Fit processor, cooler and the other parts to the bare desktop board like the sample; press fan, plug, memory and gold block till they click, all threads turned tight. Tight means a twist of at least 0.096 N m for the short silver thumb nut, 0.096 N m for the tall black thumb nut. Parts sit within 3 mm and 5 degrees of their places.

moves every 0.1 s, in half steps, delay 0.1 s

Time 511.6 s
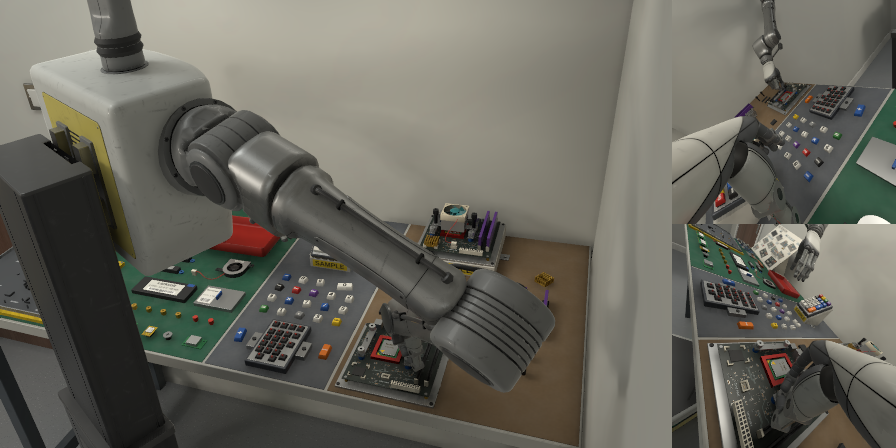C531 R517708478499600501474498596000t518540622i519562623m507549567r489547560e530610381 L444684569500600500424500565104t509510633i525388635m507387635r489387631e346610614

R495500496502568499500t504533481
R496500498502536499500t504532481i506471479
Rt504532481
R497500500500502500500t504532481
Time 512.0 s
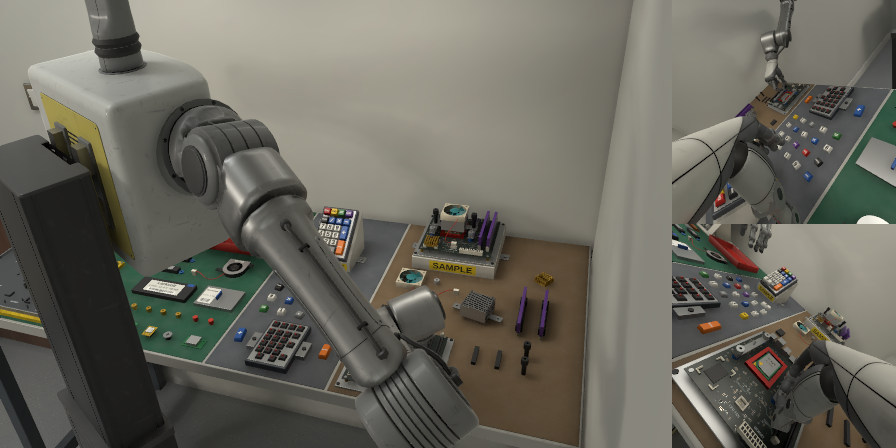C531 R517708477501600502511498599000t518540622i520562623m507549567r489547560e509626370 L444684569501600500424500565104t509510633i525388635m507387635r489387631e346610614

Rt504532482
R494500499500522500500t504532482
R494500499500556500500t504532482
R494500499500582500500t504532482
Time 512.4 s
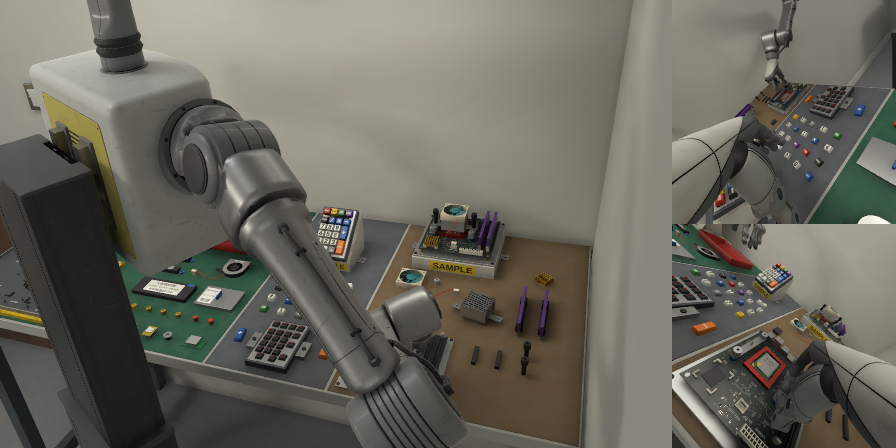C531 R517708477500600502527498596000t518540622i520562623m507549567r489547560e500633369 L444684569500600500424500565104t509510633i525388635m507387635r489387631e346610614

R493500498500590500500t504532482
R493500498500570500500t504532481
R494500499499536498500t504532481
R497502500499512498500t504532481
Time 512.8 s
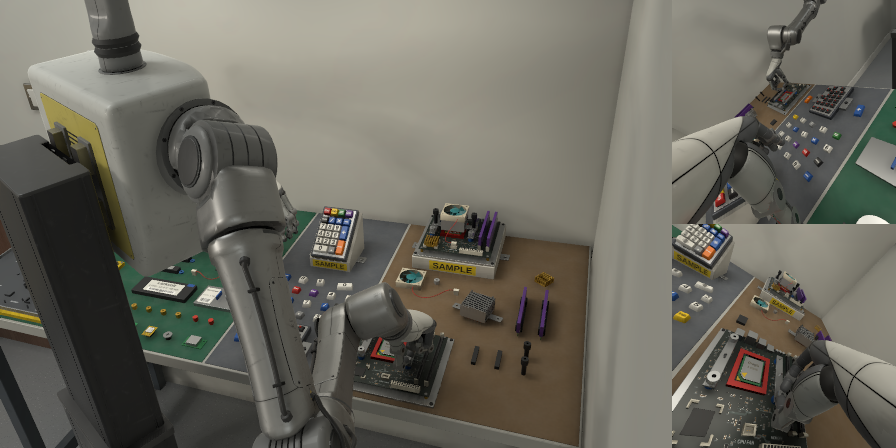C531 R517708477501600502566498575000t518540622i520562623m507549567r489547560e477649372 L444684570501600500424500565104t509510633i525388635m507387635r489387631e346610614

Rt504532481
Rt504532481
R497502500500522500500t504532481
R496502501500556500500t504532482e414558555
